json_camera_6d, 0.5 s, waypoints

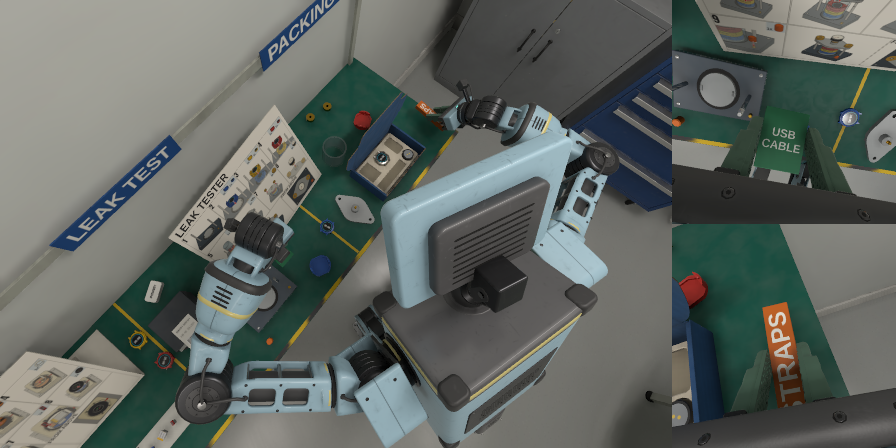R 326 -367 1073, -50 -27 82, 71 -67 21, 27. L -150 67 806, -3 22 98, 62 -76 19, 43. Base. Camera 1003, 6 -25 -97
{"right": {"position": [0.326, -0.367, 1.073], "rotation": [-0.501, -0.688, -0.525, 0.708, -0.675, 0.209], "gripper": 0.027}, "left": {"position": [-0.150, 0.067, 0.806], "rotation": [-0.781, -0.615, 0.111, 0.624, -0.758, 0.191], "gripper": 0.043}, "base": [0.000, 0.000, 0.000]}

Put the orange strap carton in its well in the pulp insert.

{"right": {"position": [0.326, -0.367, 1.074], "rotation": [-0.501, -0.689, -0.525, 0.708, -0.674, 0.210], "gripper": 0.025}, "left": {"position": [0.023, 0.001, 0.861], "rotation": [-0.763, -0.645, -0.042, 0.626, -0.753, 0.201], "gripper": 0.041}, "base": [0.000, 0.000, 0.000]}
